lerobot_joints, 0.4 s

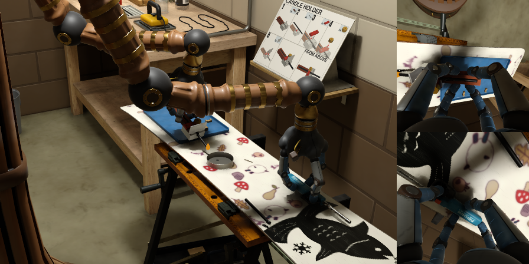R joints 20 19 6 72 -2 -91 -101, 625 -495 818, 0 0 -100, 27 96 0, 123, tips 0 -72 178, 19 0 179, 1 71 179, -27 0 178. L joints 7 27 -62 81 12 -108 7, 564 -9 876, 1 31 -95, -71 67 21, 34, tips 0 28 177, 27 3 177, -3 -26 177, -26 -4 177. Torso joints 570. Base. Camera -425 -1400 1654, 54 71 -44, 80 -60 0
{"right_j1.pos": 20.5, "right_j2.pos": 19.0, "right_j3.pos": 6.5, "right_j4.pos": 72.1, "right_j5.pos": -2.0, "right_j6.pos": -91.0, "right_j7.pos": -101.3, "right_grip.pos": 63, "right_thumb_x.pos": 0.0, "right_thumb_y.pos": -72.1, "right_thumb_z.pos": 178.4, "right_index_x.pos": 18.8, "right_index_y.pos": 0.1, "right_index_z.pos": 178.9, "right_middle_x.pos": 0.6, "right_middle_y.pos": 71.0, "right_middle_z.pos": 178.6, "right_ring_x.pos": -27.4, "right_ring_y.pos": 0.1, "right_ring_z.pos": 178.3, "left_j1.pos": 7.2, "left_j2.pos": 26.7, "left_j3.pos": -62.5, "left_j4.pos": 81.2, "left_j5.pos": 11.9, "left_j6.pos": -107.9, "left_j7.pos": 7.1, "left_grip.pos": 17, "left_thumb_x.pos": 0.0, "left_thumb_y.pos": 27.6, "left_thumb_z.pos": 177.0, "left_index_x.pos": 26.9, "left_index_y.pos": 3.1, "left_index_z.pos": 176.8, "left_middle_x.pos": -2.7, "left_middle_y.pos": -25.9, "left_middle_z.pos": 177.1, "left_ring_x.pos": -25.8, "left_ring_y.pos": -4.5, "left_ring_z.pos": 176.6, "t1.pos": 569.8, "forward.pos": 0.0, "left.pos": 0.0, "turn_left.pos": 0.0}

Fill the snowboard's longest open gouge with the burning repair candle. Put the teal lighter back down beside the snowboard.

{"right_j1.pos": 20.6, "right_j2.pos": 19.1, "right_j3.pos": 6.4, "right_j4.pos": 70.7, "right_j5.pos": -2.0, "right_j6.pos": -89.8, "right_j7.pos": -101.7, "right_grip.pos": 63, "right_thumb_x.pos": 0.0, "right_thumb_y.pos": -73.2, "right_thumb_z.pos": 178.4, "right_index_x.pos": 19.9, "right_index_y.pos": 0.0, "right_index_z.pos": 178.8, "right_middle_x.pos": 0.5, "right_middle_y.pos": 72.0, "right_middle_z.pos": 178.7, "right_ring_x.pos": -28.5, "right_ring_y.pos": 0.1, "right_ring_z.pos": 178.4, "left_j1.pos": 7.7, "left_j2.pos": 26.5, "left_j3.pos": -62.6, "left_j4.pos": 81.6, "left_j5.pos": 11.7, "left_j6.pos": -107.9, "left_j7.pos": 6.9, "left_grip.pos": 9, "left_thumb_x.pos": -2.0, "left_thumb_y.pos": 14.7, "left_thumb_z.pos": 170.2, "left_index_x.pos": 11.5, "left_index_y.pos": -10.7, "left_index_z.pos": 168.5, "left_middle_x.pos": 10.8, "left_middle_y.pos": -8.8, "left_middle_z.pos": 167.0, "left_ring_x.pos": -10.0, "left_ring_y.pos": 11.6, "left_ring_z.pos": 168.6, "t1.pos": 570.0, "forward.pos": 0.1, "left.pos": -0.1, "turn_left.pos": 0.0}
